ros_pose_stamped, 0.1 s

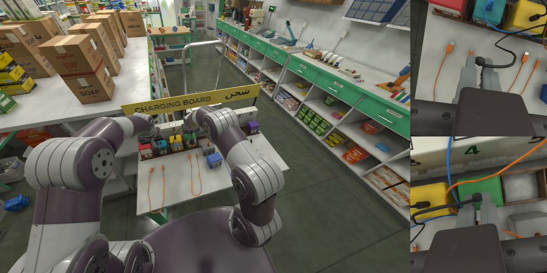R 613 -100 157, 51 0 -86, 1 -100 0, 11. L 514 97 234, 36 3 -93, 7 -100 -1, 10. Base. Camera 20 -22 774, 64 -19 -75, -29 -96 0
right_pose: {position: {x: 0.6126, y: -0.1005, z: 0.1571}, orientation: {x: 0.965, y: 0.005, z: 0.262, w: 0.001}}
right_gripper: {position: 0.0108}
left_pose: {position: {x: 0.5136, y: 0.0971, z: 0.2340}, orientation: {x: -0.982, y: -0.036, z: -0.186, w: 0.010}}
left_gripper: {position: 0.0105}
base: {forward: 0.0000, left: 0.0000, turn_left: 0.000}

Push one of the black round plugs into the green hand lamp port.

right_pose: {position: {x: 0.6120, y: -0.1000, z: 0.1533}, orientation: {x: 0.964, y: 0.006, z: 0.265, w: 0.001}}
right_gripper: {position: 0.0000}
left_pose: {position: {x: 0.5129, y: 0.0970, z: 0.2343}, orientation: {x: -0.982, y: -0.036, z: -0.186, w: 0.010}}
left_gripper: {position: 0.0000}
base: {forward: 0.0001, left: -0.0001, turn_left: 0.000}
